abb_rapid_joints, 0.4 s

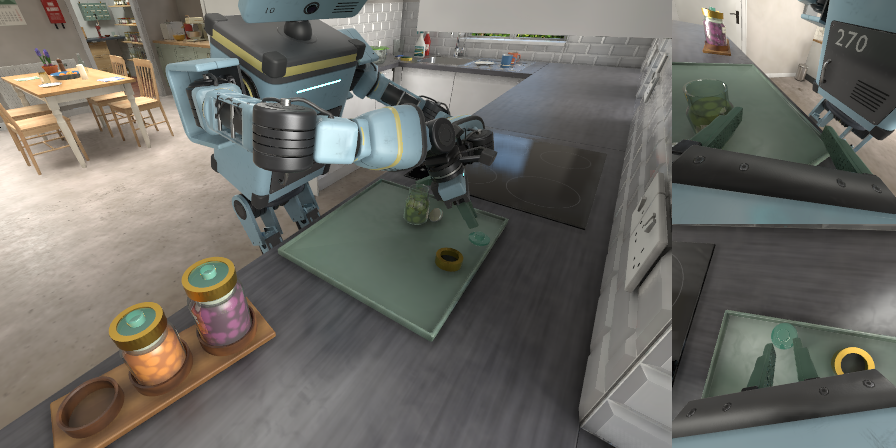R joints 114 19 -102 92 -115 58 59, 595 -12 976, 49 22 -84, 39 -92 -1, 25. L joints 72 39 -60 92 -45 84 -83, 391 82 989, -58 -77 -27, -80 60 0, 110. Torso joints 457. Base. Camera 742 -659 1381, -53 63 -57, 78 63 -2
T_ROB_R: MoveAbsJ [113.9,19.4,-102.4,91.7,-114.5,58.4,59.3], vmax, fine, tool0;
T_ROB_R: g_MoveTo 25.3;
T_ROB_L: MoveAbsJ [72.1,38.6,-59.9,91.9,-45.0,83.9,-83.4], vmax, fine, tool0;
T_ROB_L: g_MoveTo 110.0;
Set_torso [457.4];
Set_base [0.0,0.0,0.0];

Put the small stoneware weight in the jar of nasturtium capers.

T_ROB_R: MoveAbsJ [111.0,15.5,-103.4,83.4,-114.5,55.0,56.1], vmax, fine, tool0;
T_ROB_R: g_MoveTo 42.0;
T_ROB_L: MoveAbsJ [72.1,38.6,-59.9,91.9,-45.0,83.8,-83.4], vmax, fine, tool0;
